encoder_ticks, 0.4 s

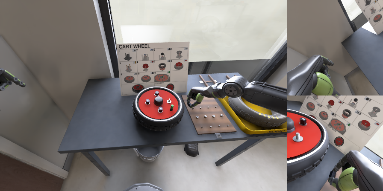R joints 85 72 -97 106 84 -40 24, 490 -281 51, -7 23 -97, 96 27 0, 2, tips 16 34 124, 16 58 125, 7 45 63, -10 41 56, -22 41 51. L joints 109 90 -80 116 -94 83 -154, 401 410 252, 0 0 -100, -100 0 0, 72, tips 16 12 123, 15 -105 124, 6 -44 74, -10 -40 66, -21 -39 59. Torso joints 350. Base. Head -4 45. Camera 102 -5 521, 71 -5 -71, -7 -100 0
3018,2863,941,3249,3003,1591,2323,2,16,34,124,16,58,125,7,45,63,-10,41,56,-22,41,51,3289,3070,1133,3368,983,2989,301,72,16,12,123,15,-105,124,6,-44,74,-10,-40,66,-21,-39,59,350,0,0,2048,2002,2559

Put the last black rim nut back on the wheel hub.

3018,2845,949,3209,2845,1549,2574,0,17,46,121,18,47,121,7,45,63,-10,43,55,-21,41,51,3289,3070,1133,3368,983,2989,301,71,16,12,123,15,-105,124,6,-43,74,-10,-41,66,-21,-39,59,350,0,0,2048,2002,2559
